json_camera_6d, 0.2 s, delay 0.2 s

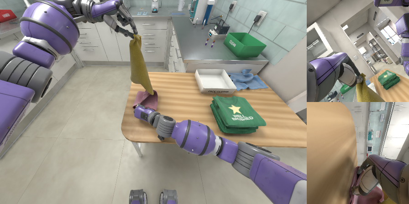R -62 40 596, -4 -30 95, -99 -13 -8, 27, tips 14 18 124, 15 76 126, 7 43 74, -10 40 66. L -76 -254 376, 69 49 53, -72 38 59, 0, tips 18 -41 123, 16 -57 125, 6 -45 63, -11 -43 56. Base. Head 0 52. Camera 1309, 0 -62 -78
{"right": {"position": [-0.062, 0.040, 0.596], "rotation": [-0.144, 0.944, 0.297, -0.989, -0.126, -0.078], "gripper": 0.027, "thumb": [0.014, 0.018, 0.124], "index": [0.015, 0.076, 0.126], "middle": [0.007, 0.043, 0.074], "ring": [-0.010, 0.040, 0.066]}, "left": {"position": [-0.076, -0.254, 0.376], "rotation": [-0.087, 0.783, -0.616, -0.716, 0.381, 0.585], "gripper": 0.000, "thumb": [0.018, -0.041, 0.123], "index": [0.016, -0.057, 0.125], "middle": [0.006, -0.045, 0.063], "ring": [-0.011, -0.043, 0.056]}, "base": [0.000, 0.000, 0.000], "head": [-0.002, 0.902]}

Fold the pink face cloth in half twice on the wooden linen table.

{"right": {"position": [-0.062, 0.037, 0.598], "rotation": [-0.215, 0.925, 0.313, -0.973, -0.231, 0.013], "gripper": 0.026, "thumb": [0.015, 0.018, 0.125], "index": [0.015, 0.077, 0.126], "middle": [0.007, 0.043, 0.074], "ring": [-0.010, 0.040, 0.066]}, "left": {"position": [-0.076, -0.254, 0.376], "rotation": [-0.087, 0.783, -0.616, -0.716, 0.381, 0.585], "gripper": 0.000, "thumb": [0.017, -0.056, 0.117], "index": [0.019, -0.039, 0.118], "middle": [0.006, -0.045, 0.063], "ring": [-0.011, -0.043, 0.055]}, "base": [0.000, 0.000, 0.000], "head": [-0.001, 0.902]}
